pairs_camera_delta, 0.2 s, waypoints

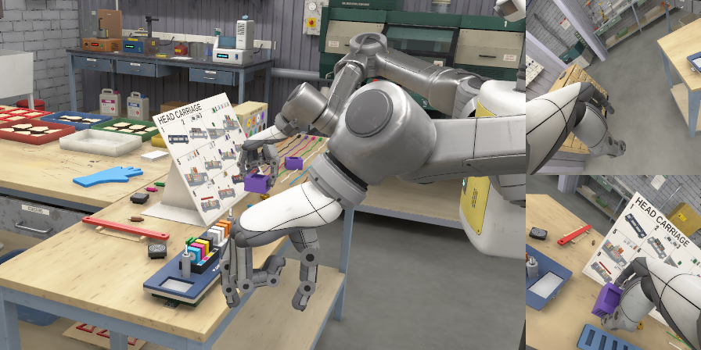R -14 11 1349, -5 95 31, -92 -16 35, 33, tips 13 15 134, 17 81 135, 7 48 68, -11 47 60. L 4 138 612, -5 95 31, 100 3 6, 37, tips 13 -14 134, 16 -88 136, 7 -47 80, -11 -43 71. Base. Camera 551, 5 -95 -31

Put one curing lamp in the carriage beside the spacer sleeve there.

R: position x=-22 y=+34 z=-50 rotation rx=-0.1 ry=-0.1 rz=+0.1 grip=-15 thumb thumb_x=+3 thumb_y=+27 thumb_z=-5 index index_x=+2 index_y=-25 index_z=-6 middle middle_x=+0 middle_y=+0 middle_z=+0 ring ring_x=+0 ring_y=+0 ring_z=+0 | L: position x=+0 y=+0 z=+0 rotation rx=+0.1 ry=+0.0 rz=+0.0 grip=-1 thumb thumb_x=+0 thumb_y=+0 thumb_z=+0 index index_x=+0 index_y=+0 index_z=+0 middle middle_x=+0 middle_y=+0 middle_z=+0 ring ring_x=+0 ring_y=+0 ring_z=+0
